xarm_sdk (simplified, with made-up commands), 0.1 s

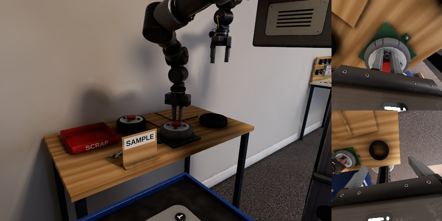R 440 -300 1170, 0 0 -100, -19 -98 0, 110. L 484 9 915, 0 0 -100, -96 -26 0, 19. Base. Camera -58 769 1255, 60 -74 -30, -78 -63 1
right.set_servo_cartesian([440.4, -299.9, 1169.9, -179.9, 0.1, -10.8])
right.set_gripper_position(850)
left.set_servo_cartesian([483.7, 8.9, 915.1, 179.8, -0.1, -74.7])
left.set_gripper_position(143)
base.move(0.0, 0.0, 0.0)

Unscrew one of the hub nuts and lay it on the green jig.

right.set_servo_cartesian([440.4, -299.9, 1170.1, -179.9, 0.1, -10.8])
left.set_servo_cartesian([482.5, 8.8, 916.0, 179.8, 0.0, -83.2])
left.set_gripper_position(74)
